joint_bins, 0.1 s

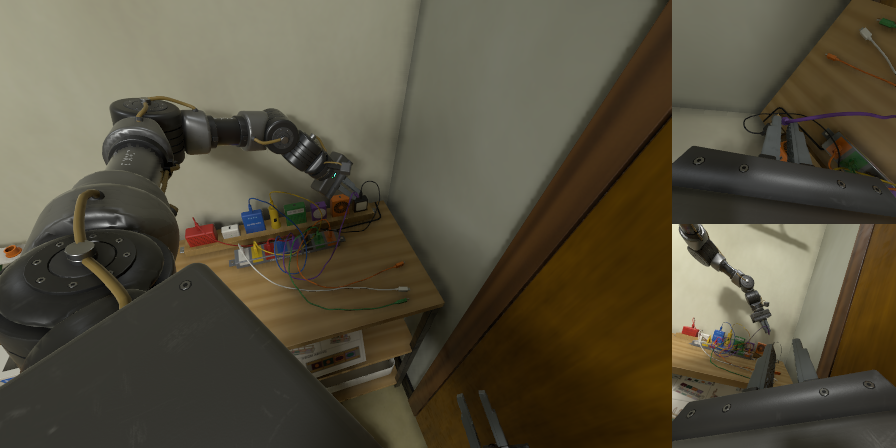R joints -8 25 -42 105 -6 32 -19, 360 -25 168, 50 78 38, 62 -63 48, 25. L joints 75 68 -91 89 -35 3 14, 614 453 189, 55 -33 -76, -81 -2 -58, 10. Torso joints 812. Base. Head 43 46. Camera 109 55 728, 51 47 -72, 68 -74 0

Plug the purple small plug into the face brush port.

128 128 128 127 128 129 128 58 132 129 124 121 122 134 157 0 129 128 128 128 128 128
